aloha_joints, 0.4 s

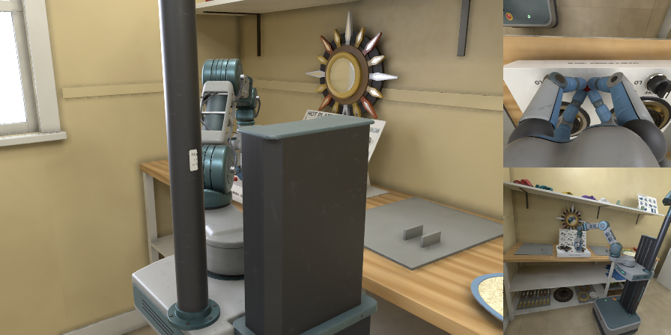R joints 13 34 33 80 0 67 -2, 530 -368 98, 0 0 -100, 71 -70 0, 9, tips 0 -14 156, 14 0 156, 0 14 157, -14 0 156. Torso joints 590. Base. Camera -668 476 505, 79 -57 -25, -59 -81 -2
[0.228, 0.590, 0.584, 1.395, 0.003, 1.162, -0.042, 0.06, 0.000, -0.014, 0.156, 0.014, 0.000, 0.156, 0.000, 0.014, 0.157, -0.014, 0.000, 0.156, 0.590, 0.000, 0.000, 0.000]

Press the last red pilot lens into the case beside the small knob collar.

[0.229, 0.589, 0.594, 1.394, 0.002, 1.153, -0.041, 0.00, 0.000, -0.005, 0.152, -0.002, 0.000, 0.148, 0.000, -0.001, 0.148, 0.003, 0.000, 0.147, 0.589, 0.000, 0.000, 0.000]
